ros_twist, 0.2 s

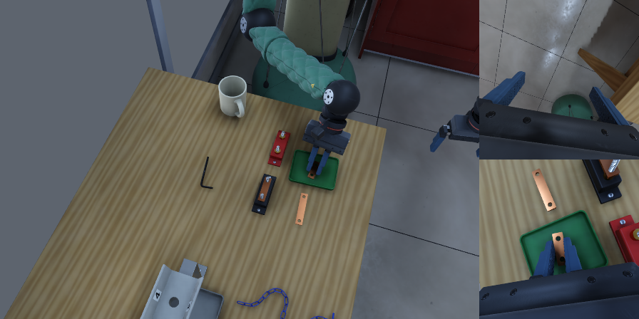R 896 -10 20, 52 -16 -84, -30 -95 0, 17. L 813 356 64, 0 0 -100, 0 -100 0, 110. Camera 1459 -139 1019, -49 -7 -87, -13 99 0

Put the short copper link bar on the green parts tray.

right_twist: {linear: {x: 0.000, y: 0.000, z: 0.000}, angular: {x: 0.00, y: 0.00, z: 0.00}}
right_gripper: {position: 0.045}
left_twist: {linear: {x: 0.000, y: 0.000, z: 0.000}, angular: {x: 0.00, y: 0.00, z: 0.00}}
left_gripper: {position: 0.110}
